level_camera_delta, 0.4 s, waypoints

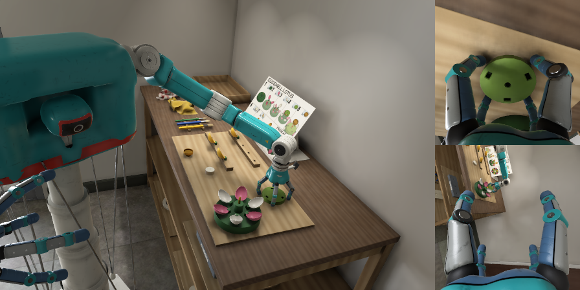R -206 340 322, 63 24 74, 76 -37 -53, 126, tips 0 -73 123, 72 0 123, 0 72 123, -72 0 123. L 271 744 925, 0 100 0, 98 0 -20, 95, tips 0 55 123, 53 0 123, 0 -53 123, -52 0 123. Base. Camera 769, 4 51 86, 100 -8 0

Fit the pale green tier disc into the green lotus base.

L500500500500500500477t500493500i499500500m500508500r501500500 B500500500
